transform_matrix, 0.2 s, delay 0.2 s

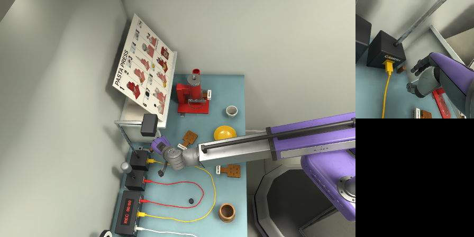R 534 647 854, 31 -9 -95, 91 30 27, 30, tips 15 25 122, 24 70 123, 6 70 123, -8 31 78, -18 32 70. Base. Camera -31 706 1992, 50 -16 -85, -48 -87 -12
matrix: -0.263 0.915 0.308 0.534 0.949 0.303 -0.091 0.647 -0.177 0.268 -0.947 0.854; gripper: 0.030; thumb: 0.015 0.025 0.122; index: 0.024 0.070 0.123; middle: 0.006 0.070 0.123; ring: -0.008 0.031 0.078; little: -0.018 0.032 0.070
base: 0.000 0.000 0.000

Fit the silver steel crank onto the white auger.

matrix: -0.276 0.909 0.313 0.569 0.946 0.314 -0.080 0.679 -0.171 0.274 -0.946 0.841; index: 0.024 0.071 0.123; little: -0.017 0.033 0.071
